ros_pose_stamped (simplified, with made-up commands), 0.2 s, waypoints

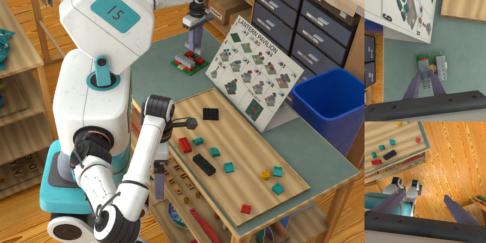R 240 -260 1063, 0 0 -100, 0 -100 0, 128. L 391 671 829, 0 -1 -100, -71 -70 1, 30. Base. Camera 251 -1136 2146, 4 71 -70, 100 -2 3
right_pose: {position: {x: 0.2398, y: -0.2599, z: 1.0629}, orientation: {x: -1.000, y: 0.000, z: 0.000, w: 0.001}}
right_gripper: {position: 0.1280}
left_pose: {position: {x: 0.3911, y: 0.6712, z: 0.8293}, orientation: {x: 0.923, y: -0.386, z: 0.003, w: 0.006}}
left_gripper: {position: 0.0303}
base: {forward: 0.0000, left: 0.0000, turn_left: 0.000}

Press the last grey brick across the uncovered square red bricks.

right_pose: {position: {x: 0.2396, y: -0.2599, z: 1.0629}, orientation: {x: -1.000, y: 0.000, z: 0.000, w: 0.000}}
left_pose: {position: {x: 0.3924, y: 0.6715, z: 0.8213}, orientation: {x: 0.923, y: -0.384, z: 0.003, w: 0.001}}
left_gripper: {position: 0.0000}
